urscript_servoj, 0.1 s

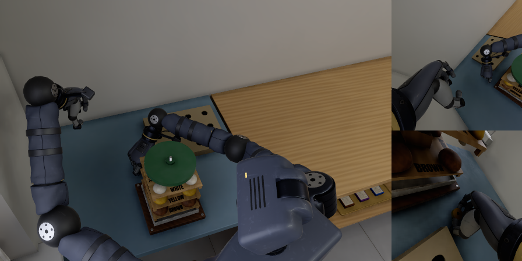R joints 63 9 -56 43 88 -81 -81, 612 -42 -2, 0 0 -100, -24 97 0, 13, tips 18 26 106, 18 64 108, 7 44 69, -10 40 61, -21 39 55. L joints 92 21 -45 61 78 -96 -3, 642 126 377, -13 -9 -99, -74 67 4, 24, tips 16 -20 106, 16 -74 108, 6 -43 74, -10 -40 66, -21 -39 60. Torso joints 706. Base. Camera -78 379 1199, 46 -45 -77, -64 -77 7
servoj([1.0930, 0.1647, -0.9764, 0.7550, 1.5300, -1.4157, -1.4218]) # right
rq_move(221) # right
set_thumb([0.018, 0.026, 0.106]) # right
set_index([0.018, 0.064, 0.108]) # right
set_middle([0.007, 0.044, 0.069]) # right
set_ring([-0.010, 0.040, 0.061]) # right
set_little([-0.021, 0.039, 0.055]) # right
servoj([1.6011, 0.3741, -0.7796, 1.0579, 1.3688, -1.6818, -0.0529]) # left
rq_move(192) # left
set_thumb([0.016, -0.020, 0.106]) # left
set_index([0.016, -0.074, 0.108]) # left
set_middle([0.006, -0.043, 0.074]) # left
set_ring([-0.010, -0.040, 0.066]) # left
set_little([-0.021, -0.039, 0.060]) # left
set_torso([0.706])
set_base([0.000, 0.000, 0.0000])

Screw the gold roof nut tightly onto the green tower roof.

servoj([1.0930, 0.1639, -0.9767, 0.7532, 1.5297, -1.4154, -1.4227]) # right
rq_move(255) # right
set_thumb([0.018, 0.030, 0.105]) # right
set_index([0.019, 0.057, 0.105]) # right
set_middle([0.007, 0.044, 0.066]) # right
set_ring([-0.010, 0.040, 0.058]) # right
set_little([-0.020, 0.040, 0.054]) # right
servoj([1.6011, 0.3739, -0.7796, 1.0570, 1.3688, -1.6814, -0.0536]) # left
rq_move(193) # left
set_thumb([0.016, -0.020, 0.107]) # left
set_index([0.016, -0.073, 0.108]) # left
set_middle([0.006, -0.043, 0.073]) # left
set_base([0.000, 0.000, 0.0004])
